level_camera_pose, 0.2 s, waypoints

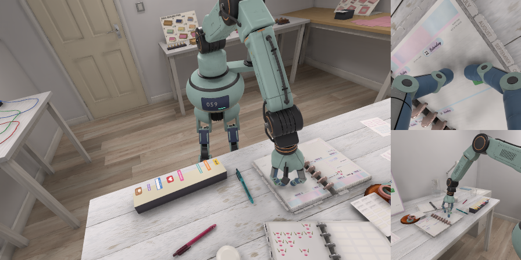R 237 569 395, 20 98 -5, -60 16 79, 80, tips 0 -12 146, 18 9 146, -96 55 128. Base. Camera 1353, -9 62 78, 99 14 0
R559642349520598495440516579080t500500500i500500500m500500500 B500500500

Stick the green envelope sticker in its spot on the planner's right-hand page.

R559642349520598495440516579083t500500501i502507503m499501498
